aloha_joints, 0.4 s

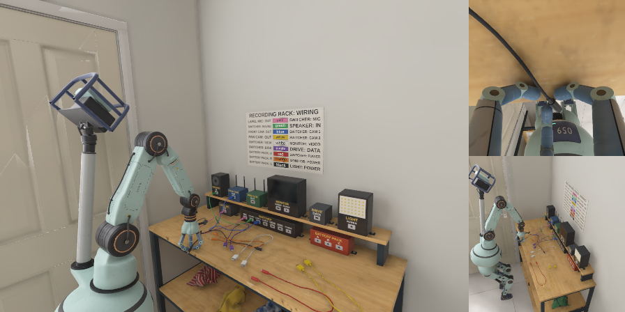R joints -4 12 133 0 28 130, 305 28 0, -6 1 -100, -58 -82 3, 24, tips 0 -19 132, 17 10 132, -18 10 133. Torso joints 233. Base. Camera -331 -900 628, 72 68 -15, 68 -73 -5
[-0.075, 0.218, 2.321, -0.002, 0.494, 2.262, 0.17, 0.000, -0.019, 0.132, 0.017, 0.010, 0.132, -0.018, 0.010, 0.133, 0.233, 0.000, 0.000, 0.000]

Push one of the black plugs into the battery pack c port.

[-0.075, 0.218, 2.321, -0.002, 0.494, 2.262, 0.09, 0.000, -0.014, 0.132, 0.012, 0.007, 0.132, -0.011, 0.006, 0.133, 0.233, 0.000, 0.000, 0.000]
